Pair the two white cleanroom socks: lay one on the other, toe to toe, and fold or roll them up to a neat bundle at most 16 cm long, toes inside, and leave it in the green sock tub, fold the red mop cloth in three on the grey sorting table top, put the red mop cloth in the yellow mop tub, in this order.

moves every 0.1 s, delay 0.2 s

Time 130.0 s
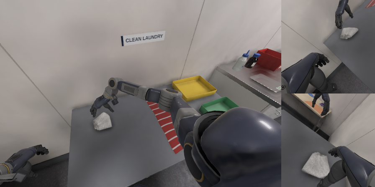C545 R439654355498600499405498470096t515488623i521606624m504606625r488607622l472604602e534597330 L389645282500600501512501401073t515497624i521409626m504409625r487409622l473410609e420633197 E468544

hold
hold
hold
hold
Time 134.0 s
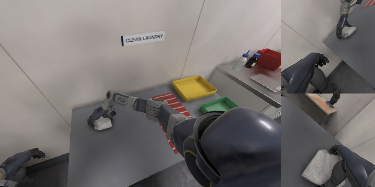C545 R434677352498600499407498464096t515477618i521615619m504615620r488614617l472609599e519605323 L387645279501600500511500401074t515498624i522409626m504409625r487408622l473410609e420633195 E468544

Ri500493504m500495503r500495502
R501500499500498500500t500508503i500494502m500496501r500495502l500496503
Rt500508502i500497501m500494500r500494501l500497502
R501500499500498500500t500510502i500495501m500495500l500497502
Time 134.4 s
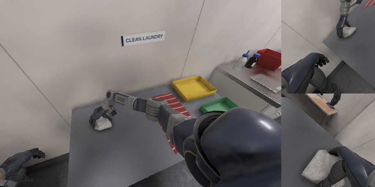C545 R434676352497600499408497462096t515486622i521605624m504606625r488606621l472603603e519605323 L387645279501600500511500401074t515498624i522409626m504409625r487408622l473410609e420633195 E468544

Rm500494500l500496502
R501500499500499500500t500508501i500493499m500494500r500496500
R501501499500498500500t500508500r500496500
Ri500495498m500494500r500489500l500493503
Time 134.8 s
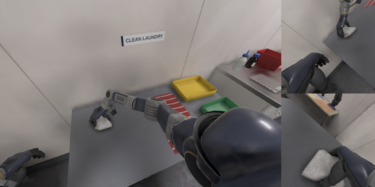C545 R434676352498600499409497460090t515493624i521596627m504600625r488601622l472599605e517604323 L387645279501600500511500401074t515498624i521409626m504409625r487408622l473410609e420633196 E468544

R501501499500498500500t499508500m500495500r500496500
Rt499508501i500495500m500495500r500490500l500493503
R501501499500498501500t499508500i500494500m500495500r500496500l500495501
Rt499509500i500494500m500489500r500490500l500494501
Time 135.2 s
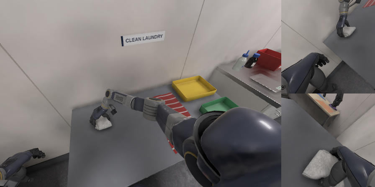C545 R434676352499600499410498457078t516499624i521591625m504592625r488592622l472591609e515603323 L387645279501600500511500401074t515498624i521409626m504409625r487408622l473410609e420633196 E468544

R501501499499498501500t499508500i500495500m500495500r500496500
Rt499514500i500494500m500490500r500495500l500495500
R501501498500498501500i500494500m500495500r500495500
Rt499515500i501495500l500496500
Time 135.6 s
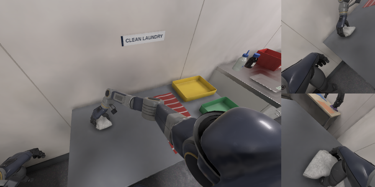C545 R434676353498600499411498455066t516503624i520584625m504584625r488584622l472585610e514603323 L387645279501600500511500401074t515498624i522409626m504409625r487408622l473410609e420633196 E468544

R501501498500499501500i501495500m500495500r500495500l500496500
R501501498499499501500t500506500i500495500r500495500l500496500
Rt500504500m500495500r500495500l500496500
Rt500504500m500498500
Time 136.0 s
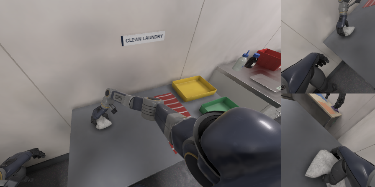C545 R434676352498600499412498453049t515514624i521578625m504578625r488579622l472580609e514602323 L387645279501600500511500401074t515498624i521409626m504409625r487408622l473410609e420633196 E468544

R501502499500500500500
Rt500505500
Rt500506500i500497500m500499500r500494500l500495500
R502501498t501513498i500494499m500497499
